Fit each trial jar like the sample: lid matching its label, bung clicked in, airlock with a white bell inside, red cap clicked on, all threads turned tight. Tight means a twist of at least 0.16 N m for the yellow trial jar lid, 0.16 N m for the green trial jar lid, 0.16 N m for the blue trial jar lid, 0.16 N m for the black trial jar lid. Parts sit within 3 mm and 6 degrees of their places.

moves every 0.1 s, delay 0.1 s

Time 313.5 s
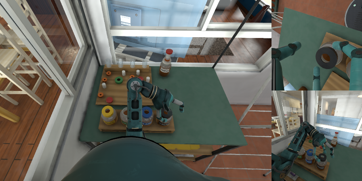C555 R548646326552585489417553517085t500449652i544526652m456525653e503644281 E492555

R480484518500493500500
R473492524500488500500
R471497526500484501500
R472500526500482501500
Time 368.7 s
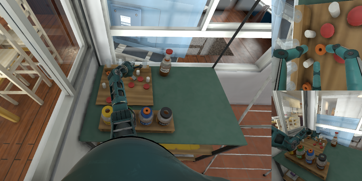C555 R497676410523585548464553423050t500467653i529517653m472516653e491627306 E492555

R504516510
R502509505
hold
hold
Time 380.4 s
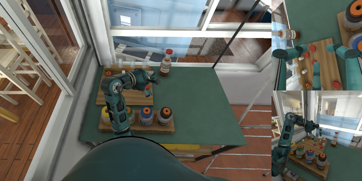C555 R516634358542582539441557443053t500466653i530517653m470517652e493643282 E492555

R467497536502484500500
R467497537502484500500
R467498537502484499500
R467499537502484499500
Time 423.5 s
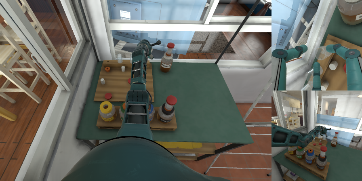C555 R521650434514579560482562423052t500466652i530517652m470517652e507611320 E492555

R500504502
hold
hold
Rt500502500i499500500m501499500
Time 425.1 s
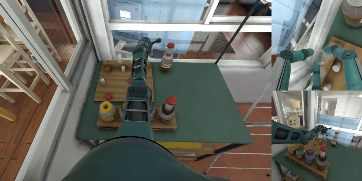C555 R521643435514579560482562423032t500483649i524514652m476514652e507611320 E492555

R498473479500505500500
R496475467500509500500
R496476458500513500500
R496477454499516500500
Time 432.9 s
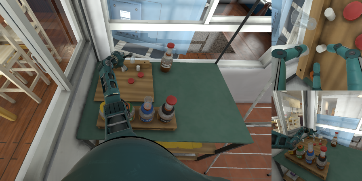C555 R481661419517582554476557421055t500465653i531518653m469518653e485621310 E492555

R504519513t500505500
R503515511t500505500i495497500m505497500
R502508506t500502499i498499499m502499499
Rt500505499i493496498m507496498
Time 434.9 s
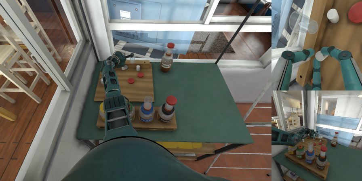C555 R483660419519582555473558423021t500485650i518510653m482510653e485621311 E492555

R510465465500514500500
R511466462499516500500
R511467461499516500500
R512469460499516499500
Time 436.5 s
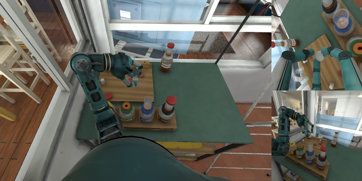C555 R506612344554582518422557475021t500485650i518510653m482510653e477630298 E492555

R516486454499516499500
R513492463499511500500
R510498475
R506499488
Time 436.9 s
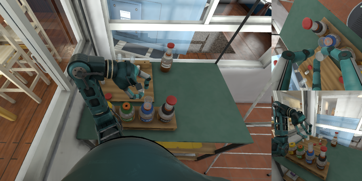C555 R512608328556583510418556487021t500485650i518510653m482510653e478631297 E492555

hold
R500499500
hold
R500500500
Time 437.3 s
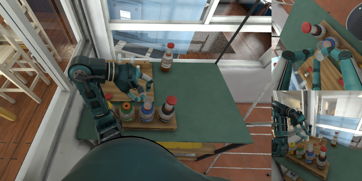C555 R513608327556582509419557487021t500485650i518510653m482510653e478631296 E492555

hold
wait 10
R510501500
R519503500
R518505500
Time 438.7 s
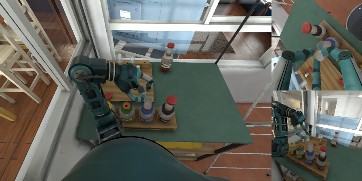C555 R516609327556582509419557487021t500485650i518510653m482510653e481632296 E492555

R512507500
R505508500
R501508500
R499510500
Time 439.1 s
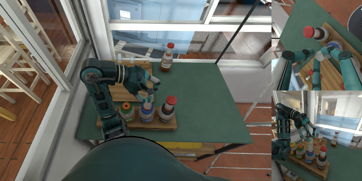C555 R520612327556582509419557487021t500485650i518510653m482510653e484635294 E492555

R500512500
R500512500
R500511500
R500507500
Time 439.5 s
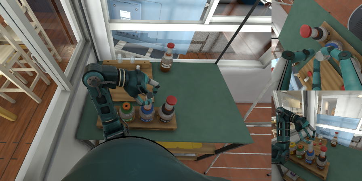C555 R520617327556582509419557487021t500485650i518510653m482510653e485638290 E492555

hold
hold
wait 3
R500499500i493496497
Rt500495501i497498498m503498498
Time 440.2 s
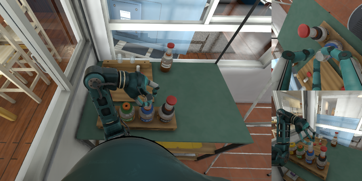C555 R520618327556582509419557487021t500485650i518510653m482510653e486638290 E492555

R500499500t500490502i503502499m496502499
Rt500488502i506504500m494504500
Ri506504500m494504500
hold
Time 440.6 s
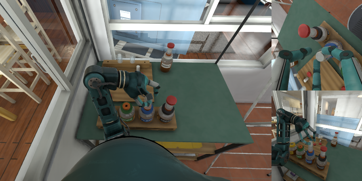C555 R520618327556582509419557487034t500474652i522513652m478513652e485638290 E492555

Ri502501500m498501500
hold
hold
R500493500t500497500i503501500m497501500
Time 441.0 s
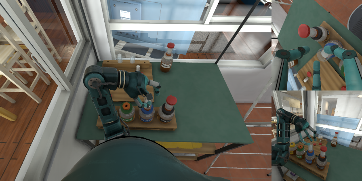C555 R520618327556582509419557487040t500472652i525514652m475514652e485638290 E492555

R499487502t500491500i507504500m493504500
R492487514500499500500t500490500i508505500m492505500
R485491527500497500500t500493500
R481501537500495501500
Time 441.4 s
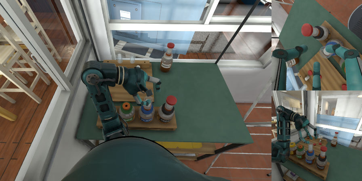C555 R517613331556582509419557486056t500463652i531518652m469518652e482633296 E492555

R479511542500494502500
R478518543500493502500
R479522542500492502500
R480525541500492502500
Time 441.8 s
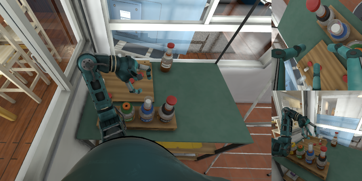C555 R508618349553583513419555478060t500462652i533519652m467519652e480630299 E492555

R481527540500492502500
R482529540500492502500
R483531539500492502500
R485533538501492503500
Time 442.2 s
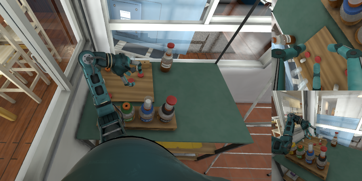C555 R500630367550585518421553469060t500462652i533519652m467519652e479627302 E492555

R486535537501492503500
R489537535500492502500
R492538534500492502500
R496542531500492502500
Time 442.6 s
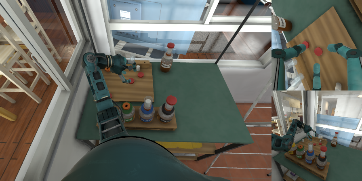C555 R494646383546586522424551459060t500462652i533519652m467519652e479624306 E492555

R500542527500493502500
R503535519500495502500
R505524512
R504513505501499501500
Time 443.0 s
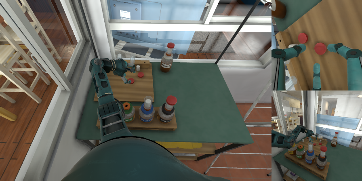C555 R494662393542587525426549453060t500462652i533519652m467519652e480621309 E492555

hold
hold
hold
R504510504500499500500
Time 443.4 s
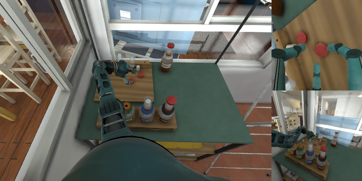C555 R495664394541587526426548453060t500462652i533519652m467519652e481621309 E492555

R508519508
R510520508
R508515506
R504509502
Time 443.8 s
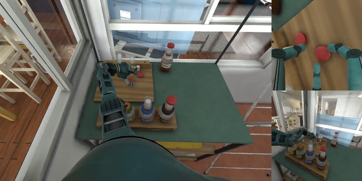C555 R498671397541587526427548452060t500462652i533519652m467519652e482618312 E492555

hold
hold
R500501500t500503500i498499500m502499500
Rt500508500i493496500m507496500
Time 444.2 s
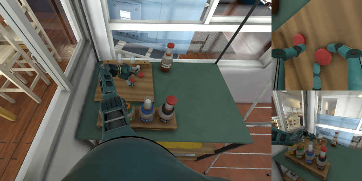C555 R499673397541587526427548452060t500462652i533519652m467519652e482618312 E492555

Rt500501500i498499500m502499500
Rt500504499i494496499m506496499
Rt500506498i491495497m508495497
hold
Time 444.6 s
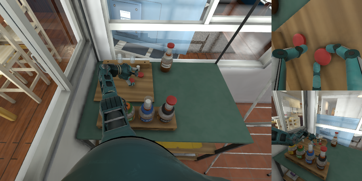C555 R499673397541587526427548452050t500467652i529517652m471517652e482618312 E492555

Rt500505499m508495498
hold
R500495500
R500489499
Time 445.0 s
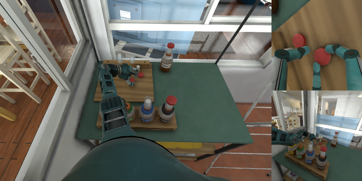C555 R499673397541587526427548452045t500473651i528516652m472516652e482618312 E492555

R501479495500501500500
R502468490500502500500
R503461481500503500500
R504458473500504500500
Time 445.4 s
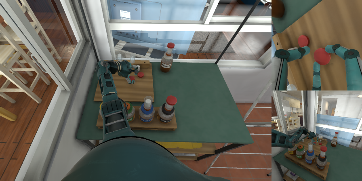C555 R499661394541587525426549454044t500473651i528516652m472516652e483623308 E492555

R505459468500505500500
R506460465500505499500
R506462462499505499500
R507464461499506500500
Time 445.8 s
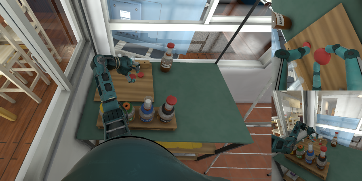C555 R502643379543587524423549459044t500473651i528516652m472516652e484629302 E492555

R507467459499506500500
R507468458499505499500
R508469457499505499500
R508471456499506499500
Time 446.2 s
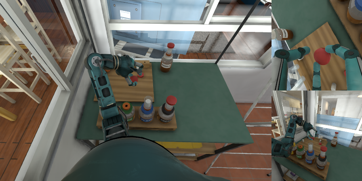C555 R505628361544587520420549465044t500473651i528516652m472516652e483632298 E492555

R508473454499506500500
R509475453499506500500
R510478453499506499500
R510482454499505499500
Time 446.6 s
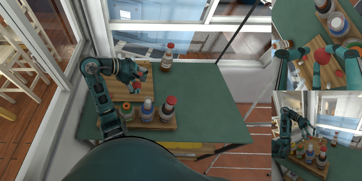C555 R509617341545588517417548471044t500473651i528516652m472516652e481633296 E492555

R510489463499504499500
R509496475
R505499487
hold
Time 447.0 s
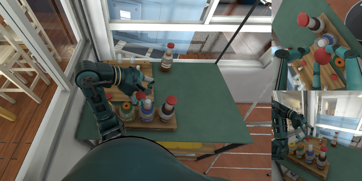C555 R513613326546587515416549475044t500473651i528516652m472516652e481634294 E492555

hold
hold
hold
hold
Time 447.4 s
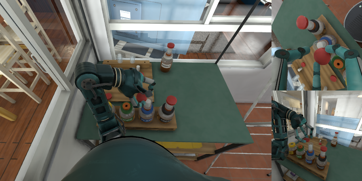C555 R513613326547587514417549475044t500473651i528516652m472516652e480634294 E492555

hold
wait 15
R511501502
R521503504
R520506504
